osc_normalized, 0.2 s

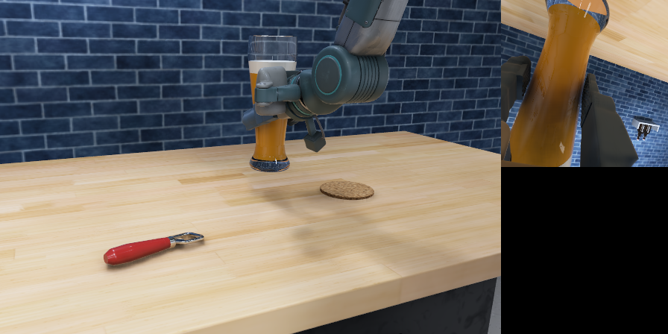R 801 140 137, 92 15 -37, -16 99 -1, 70. Camera 56 470 269, 88 -39 -26, -40 -92 1

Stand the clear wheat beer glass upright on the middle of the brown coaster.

[-0.086, -0.280, -0.011, 0.002, -0.003, -0.084, -0.34]
